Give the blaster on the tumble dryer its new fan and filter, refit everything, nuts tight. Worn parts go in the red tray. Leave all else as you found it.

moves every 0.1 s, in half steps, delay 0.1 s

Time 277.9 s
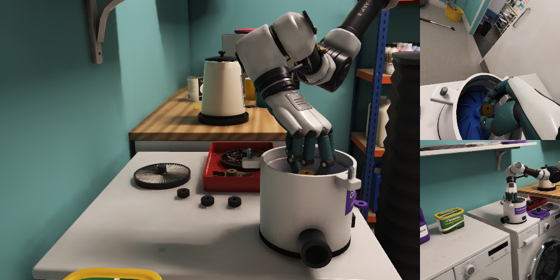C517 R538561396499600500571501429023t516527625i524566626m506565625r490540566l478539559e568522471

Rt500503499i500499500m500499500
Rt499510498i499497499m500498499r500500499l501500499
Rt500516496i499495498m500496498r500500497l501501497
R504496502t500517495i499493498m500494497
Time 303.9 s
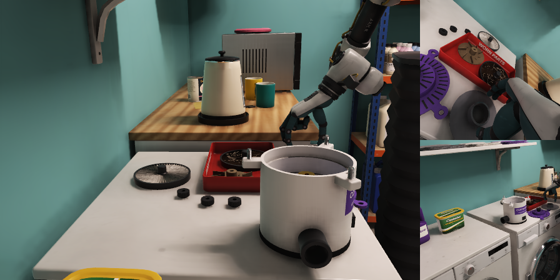C517 R559575483500600500401500510065t515507624i523586625m507587625r490540566l479539560e611530556

hold
R500514500
R498530502
R498542502
R500542500
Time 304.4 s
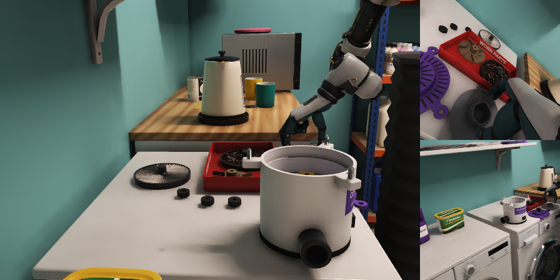C517 R559580484500600500401500510065t515507624i523586625m507587625r490540566l479539560e612530556

R502536498
R502528498t500506500i500496500m500495500
R500514496
Rt500506500i500495500m500495500
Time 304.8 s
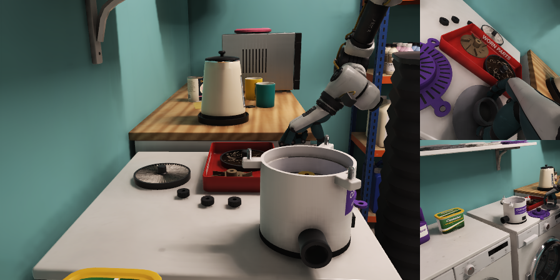C517 R559586484500600500401500510057t515511624i523583625m507583625r490540566l479539560e615531555

Rt500505500i500495500m500495500
R502498498i500495500m500495500
Rt500504500i500495500m500495500
Rt501500500i500499500m499500500
